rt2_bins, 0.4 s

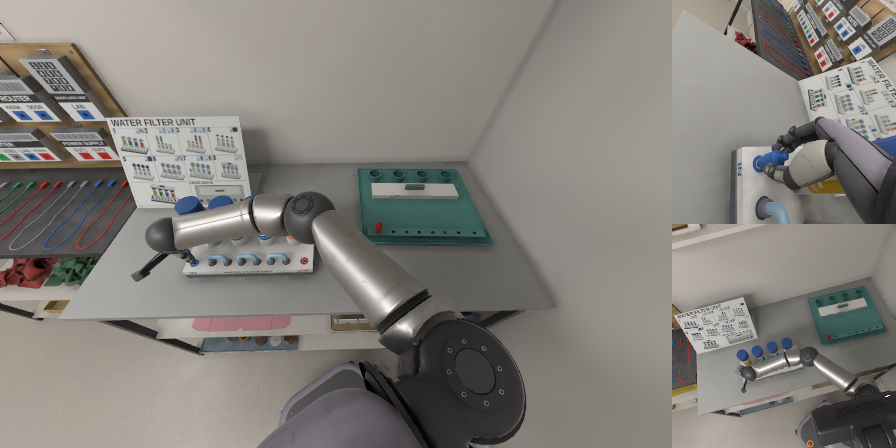R 593 152 77, -1 1 -100, 96 26 0, 15, tips 13 24 104, 20 51 105, 5 52 105, -8 36 47. Base. Head -31 52. Camera 115 -39 613, 53 -32 -78, -51 -86 0

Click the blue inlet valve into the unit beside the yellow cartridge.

0 128 128 131 128 128 128 254 127 127 128 128 128 128 128 128 128 128 128 128 128 128 128 128 128
